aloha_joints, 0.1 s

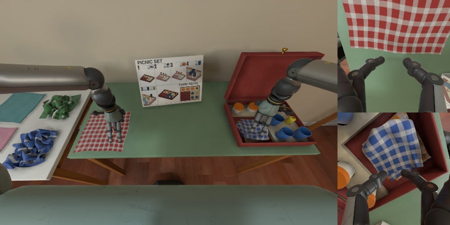R joints 104 64 -123 87 -75 9 -42, 485 -490 91, -9 0 -100, -89 45 8, 26, tips 0 -22 145, 23 103 129, 0 21 146, -23 102 129. L joints 104 48 -123 114 -66 0 -27, 464 266 82, -1 1 -100, 100 1 -1, 35, tips 0 27 145, 23 -102 129, 0 -25 147, -23 -102 129. Torso joints 771. Base. Head 0 54. Camera 128 -1 668, 58 0 -81, 0 -100 0
[1.814, 0.842, -2.146, 1.983, -1.156, -0.005, -0.472, 0.28, 0.000, 0.027, 0.145, 0.023, -0.102, 0.129, 0.000, -0.025, 0.147, -0.023, -0.102, 0.129, 1.819, 1.123, -2.143, 1.517, -1.307, 0.154, -0.726, 0.20, 0.000, -0.022, 0.145, 0.023, 0.103, 0.129, 0.000, 0.021, 0.146, -0.023, 0.102, 0.129, 0.771, 0.000, 0.000, 0.000, -0.001, 0.948]

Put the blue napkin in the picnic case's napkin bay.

[1.811, 0.841, -2.147, 1.982, -1.154, -0.008, -0.473, 0.28, 0.000, 0.028, 0.145, 0.023, -0.103, 0.129, 0.000, -0.026, 0.147, -0.023, -0.103, 0.129, 1.809, 1.085, -2.189, 1.493, -1.259, 0.180, -0.861, 0.20, 0.000, -0.023, 0.145, 0.023, 0.102, 0.129, 0.000, 0.021, 0.146, -0.023, 0.102, 0.129, 0.772, 0.000, 0.000, 0.000, -0.001, 0.948]
